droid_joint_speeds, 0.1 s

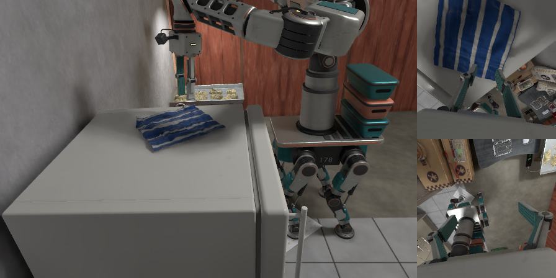R joints 136 52 -100 108 -106 132 -171, 467 -300 1048, -15 0 -99, 0 -100 0, 144. L joints 100 64 -73 98 132 -130 -63, 587 462 933, 8 7 -99, 60 -80 -1, 47. Torso joints 192. Camera 442 1355 1238, 8 -88 -47, -100 -6 -7

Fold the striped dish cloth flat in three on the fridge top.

[0.00, 0.00, 0.00, 0.00, 0.00, 0.00, 0.00, 0.00, -0.19, -0.19, -0.04, 0.07, -0.09, 0.17, 0.01, 0.79, 0.000]
